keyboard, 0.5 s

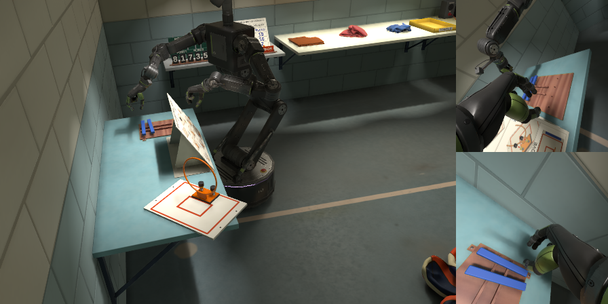R -571 874 2025, -4 100 -3, -98 -4 -22, 30, tips 14 24 125, 24 69 126, 7 69 125, -10 40 66, -22 39 60. L -241 849 1990, -31 95 4, 79 28 -54, 30, tips 15 -24 124, 24 -69 125, 6 -70 125, -10 -40 66, -22 -39 59. Base. Camera 1724, -3 51 86, 100 6 0

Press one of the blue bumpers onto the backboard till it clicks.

R> d17 f60 s12 i1 q1 l2
